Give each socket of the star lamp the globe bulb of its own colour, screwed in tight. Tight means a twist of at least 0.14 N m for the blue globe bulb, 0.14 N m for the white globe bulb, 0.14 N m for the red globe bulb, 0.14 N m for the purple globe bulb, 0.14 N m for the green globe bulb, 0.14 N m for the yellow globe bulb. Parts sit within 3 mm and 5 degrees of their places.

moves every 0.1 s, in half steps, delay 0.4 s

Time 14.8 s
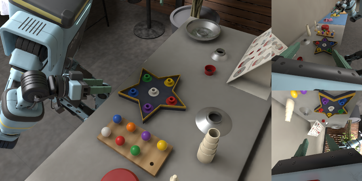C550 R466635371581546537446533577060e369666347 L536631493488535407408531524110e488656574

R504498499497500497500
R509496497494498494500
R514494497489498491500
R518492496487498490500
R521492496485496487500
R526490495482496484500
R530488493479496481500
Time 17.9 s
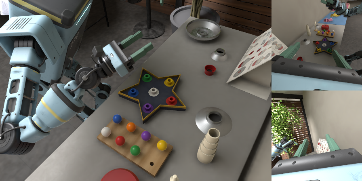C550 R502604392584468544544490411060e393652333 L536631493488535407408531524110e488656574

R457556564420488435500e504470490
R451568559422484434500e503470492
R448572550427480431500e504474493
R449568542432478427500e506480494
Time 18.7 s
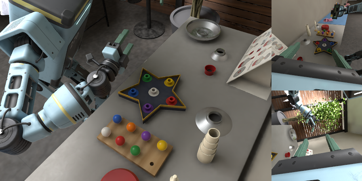C550 R485624420542485589479402494060e396642330 L536631493488535407408531524110e488656574

R463564505449466424500e509494497
R468568495450464429500e510494499
R472568488453460431500e511490497
R475568480454458436500e510492499
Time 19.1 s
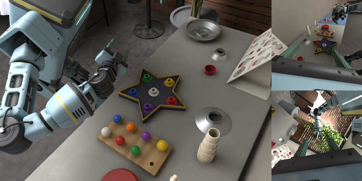C550 R475638425521509597426437522060e398639329 L536631493488535407408531524110e488656574

R479568473454456439500e510494499
R485566467457454444500e513494499
R488560462458454449500e510492499
R491556456460454453500e507492499
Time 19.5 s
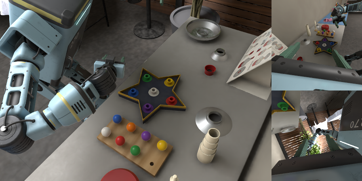C550 R468653424506537593401493509060e401637329 L536631493488535407408531524110e488656574

R494552450462454458500e508492500
R498548449464454463500e507494499
R499542448465456467500e506496500
R501536446466456471500e506496500
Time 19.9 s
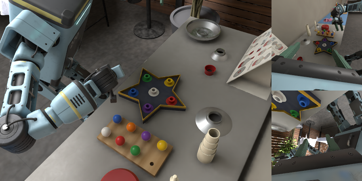C550 R465667416499564577410533471060e403636328 L536631493488535407408531524110e488656574

R502530445465458475500e507492499
R504526446466460480500e507492499
R505522448469462483500e504494499
R505518451473466487500e506494500
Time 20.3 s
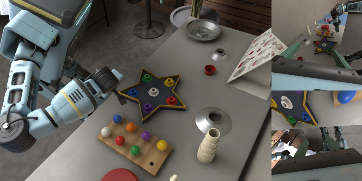C550 R464676406496581558434542438060e404634328 L536631493488535407408531524110e488656574

R505514453475468488500e506492500
R506510455476470490500
R505506459479474493500
R505504465480476494500
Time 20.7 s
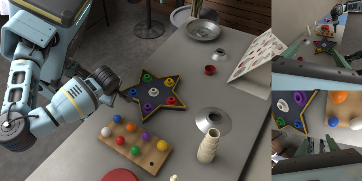C550 R465683392497595532468530410060e405633328 L536631493488535407408531524110e488656574

R505504468482480496500
R503502472484482498500
R502500476487486498500
R503500480490488498500
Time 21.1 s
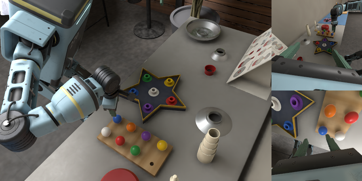C550 R466685383499599515490515402060e406632328 L536631493488535407408531524110e488656574

R503500486492490500500e504492499
R503500492494494500500
R501500496
hold
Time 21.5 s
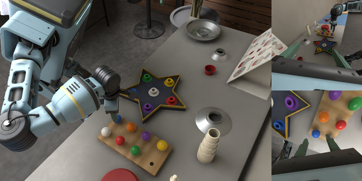C550 R467685377500600504503504400060e406632328 L536631493488535407408531524110e488656574

hold
R499502501
R497508506499500499500
R496520513
R494540517
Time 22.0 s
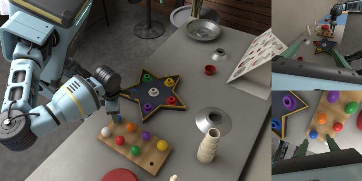C550 R468685375500600500507500400060e407631328 L536631493488535407408531524110e488656574

R496558515
R496562510499500499500
R499554504
R500538500
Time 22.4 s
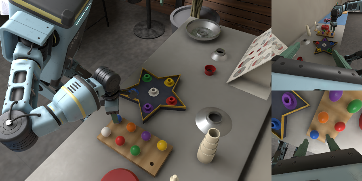C550 R467687376500600500507500400060e407631328 L536631493488535407408531524110e488656574

R501522499
R500510500
hold
hold
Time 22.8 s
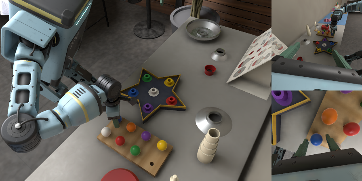C550 R466701379501600499507499400060e408636329 L536631493488535407408531524110e488656574

R500500500500500500488
R500500500500500500474
hold
hold
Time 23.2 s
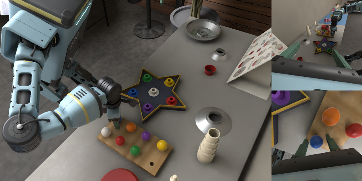C550 R467703379501600499507499400060e408637329 L536631493488535407408531524110e488656574

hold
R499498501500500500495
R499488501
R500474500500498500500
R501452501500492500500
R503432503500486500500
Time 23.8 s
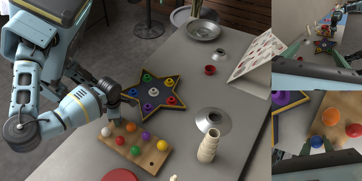C550 R467703379501600499507499400038e408637329 L536631493488535407408531524110e488656574

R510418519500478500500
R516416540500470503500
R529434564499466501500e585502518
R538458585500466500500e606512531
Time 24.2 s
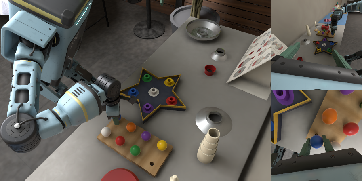C550 R466697379501600499509499400039e408635329 L536631493488535407408531524110e488656574

R540480595501466501500e613520544
R541496597500468500500e612522555
R541502597500468500500e605506559
R538506591500470500500e593492558
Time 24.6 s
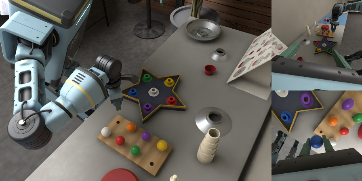C550 R470680387501600499530499405038e419634331 L536631493488535407408531524110e488656574

R529520570500478500500e563502548
R519534546501486499500e535518533
R510532521
R503524506
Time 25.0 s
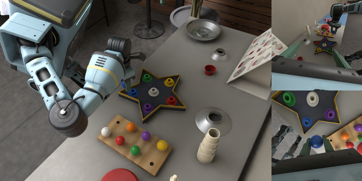C550 R479678409501600499553499415038e443637342 L536631493488535407408531524110e488656574

R500512500500500500500
hold
hold
R500500500
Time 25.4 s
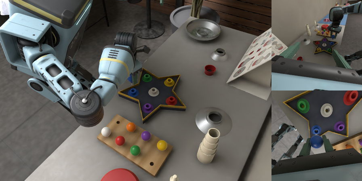C550 R483683420501600499563499422038e453639350 L536631493488535407408531524110e488656574

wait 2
R500510500
R497520500
R497530500501502501500
R500536500
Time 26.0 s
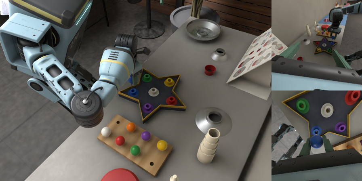C550 R483685420501600499563499422038e452640350 L536631493488535407408531524110e488656574

R500536500501502499500
R500530500
R499524499
R499520499
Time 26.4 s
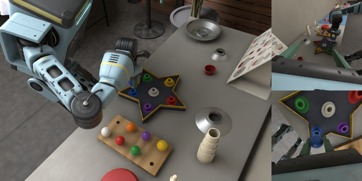C550 R483690420500600500562500422038e452642350 L536631493488535407408531524110e488656574

R500514500
R500508500
hold
hold
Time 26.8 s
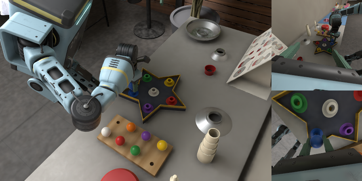C550 R483696420501600500562499421038e450645350 L536631493488535407408531524110e488656574

R500508500500524503500
R500508500500550503500
R500508500500576500500
R500508500500596500500
R500508500500606500500
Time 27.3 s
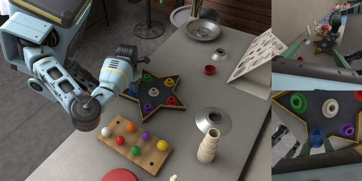C550 R483697420501600500562499421038e450646350 L536631493488535407408531524110e488656574

R501508501500608500500
R501506501500608500500
R501506501500608500500
R500506500500608500500
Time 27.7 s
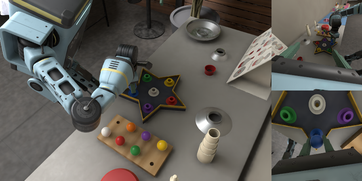C550 R483697420501600500513500401038e449648351 L536631493488535407408531524110e488656574

R500506500500608500500
R500506500500608500500
R500506500500610500500
R500506500500610500500
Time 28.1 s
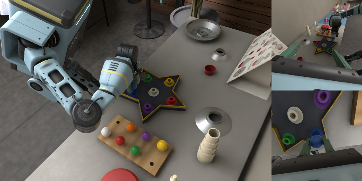C550 R483697420501600500437500423038e448653352 L536631493488535407408531524110e488656574

R500504500500608500500
R500504500500608500500
R500504500500608500500
R500504500500608500500
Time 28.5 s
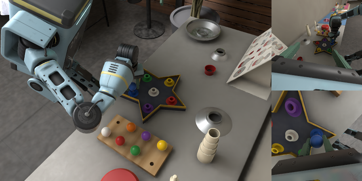C550 R483697420501600500400501493038e447658354 L536631493488535407408531524110e488656574

R499504499500608500500e493516507
R499504499500606500500e497500500
R499504499500604500500
R499502499500604500500e499500501
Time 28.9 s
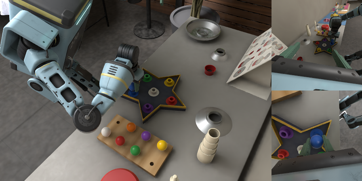C550 R484697420500600500427500568038e445663356 L536631493488535407408531524110e488656574

R499502499499604501500e500500500
R499502499499604501500e499504501
R499502499500602500500e500500500
R497502500500588500500e501492496
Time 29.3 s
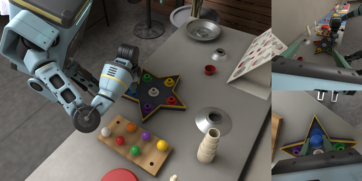C550 R484697420501600501498499600038e444666357 L536631493488535407408531524110e488656574

R497502500499566501500e507480490
R499502501499540501500
hold
hold
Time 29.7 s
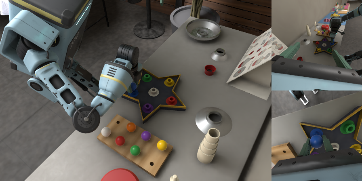C550 R484697420501600501569499572038e444666357 L536631493488535407408531524110e488656574

R499502501500478500510e509470486
R499500501500450500500e517444478
R501498499499424501500e517446480
R500500500500404503500
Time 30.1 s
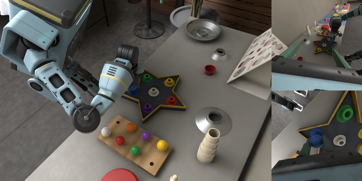C550 R484697420501600500589499546038e445663356 L536631493488535407408531524110e488656574

R500500500501394501500
R500498500501394499500
R500498500500394500500
R500500500500392500500e509476494
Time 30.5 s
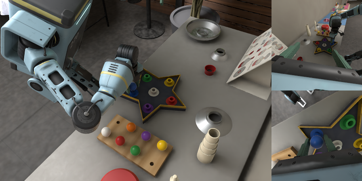C550 R483697420501600500568500573048e448655353 L536631493488535407408531524110e488656574

R501500501500392500500
R500500500500394500500
R500500500501394501500
R500500500501394501500
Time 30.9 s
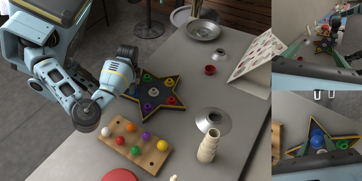C550 R483697420501600500495500600048e449650351 L536631493488535407408531524110e488656574

R500500500500392500500
R500498500500392500500e504478496
R500498500500394500500
R500500500500394500500
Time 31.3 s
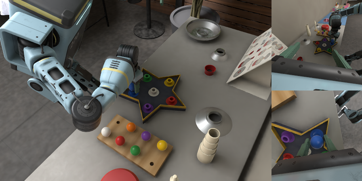C550 R483697420500600500423500564048e450646350 L536631493488535407408531524110e488656574

R499502499500394500500
R500500500500394500500
R500498500500392500500
R500500500501392501500e506480500
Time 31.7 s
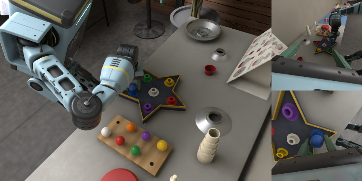C550 R484697420501600500401501488048e451642350 L536631493488535407408531524110e488656574

R500500500501394501500
R500500500500394500500
R500500500500392500500
R499500501500396500500
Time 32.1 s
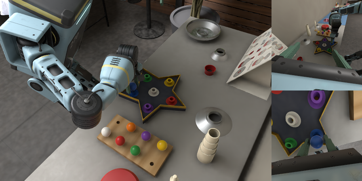C550 R483697420501600500441500419048e452639350 L536631493488535407408531524110e488656574

R500498500500416500500
R500500500500444500485
R500500500500490500500e503490500
R500500500500536500500
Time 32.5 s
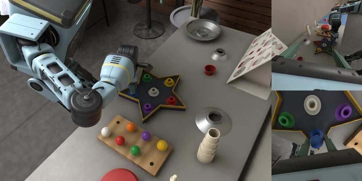C550 R483697420500600500519500402048e453636349 L536631493488535407408531524110e488656574

R500500500500574500500
R500500500500598500500
R500500500500606500500
R500500500500606500500
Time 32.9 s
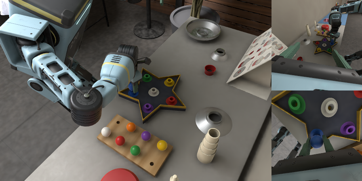C550 R483697420500600500556500417038e453634349 L536631493488535407408531524110e488656574

R500500500500608500500
R500500500499608501500e500510503
R500500500499606501500
R500500500500606500500
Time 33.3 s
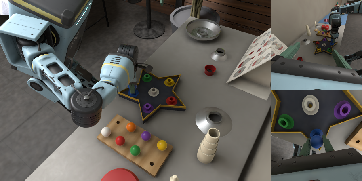C550 R483697420501600501492501400038e452637349 L536631493488535407408531524110e488656574

R500500500500606500500
R500500500499608501500
R500500500499608501500e499510501
R499500499500606500500
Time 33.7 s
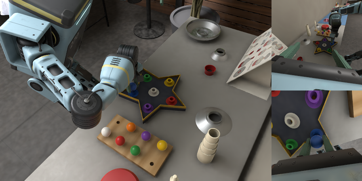C550 R483697420501600501422501438038e452640350 L536631493488535407408531524110e488656574

R499500499500606500500
R499500499499608501500
R499500499499608501500
R500500500500606500500
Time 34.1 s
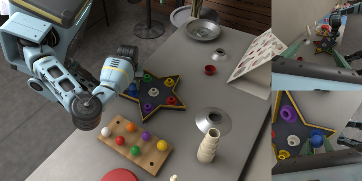C550 R483697420501600500401501515038e451644350 L536631493488535407408531524110e488656574

R500500500500606500500e496514501
R500500500500606500500
R497500500500608500500
R497500500500608500500
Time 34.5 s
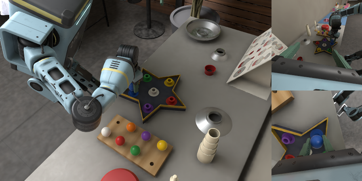C550 R483698420501600500443500582038e450648351 L536631493488535407408531524110e488656574

R499500501500606500500
R499500501500602500500e494516506
R499500501500584500500
R499500501500562500500
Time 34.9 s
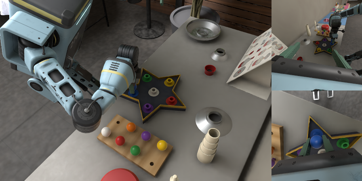C550 R484698420501600500521500598038e448652352 L536631493488535407408531524110e488656574

R499500501500532500500
R499500501500510500500
hold
hold
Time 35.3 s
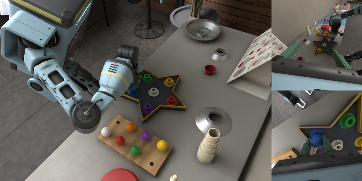C550 R483698420501600500581499558038e447656353 L536631493488535407408531524110e488656574

R499500501500476500510
R499500501500450500500
R500500500500424500500
R501500499500404500500
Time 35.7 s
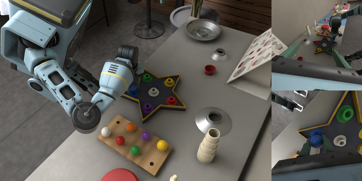C550 R483698420501600500589499545038e447657353 L536631493488535407408531524110e488656574

R500500500500394500500e509474492
R500500500500392500500
R500500500500394500500
R500498500500394500500
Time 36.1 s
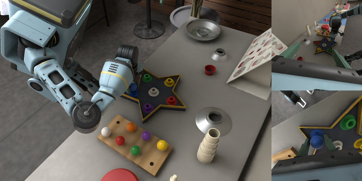C550 R483698420501600500568499573048e447655353 L536631493488535407408531524110e488656574

R500500500500394500500
R500500500501392501500
R500500500500392500500
R500500500500394500500e507476496
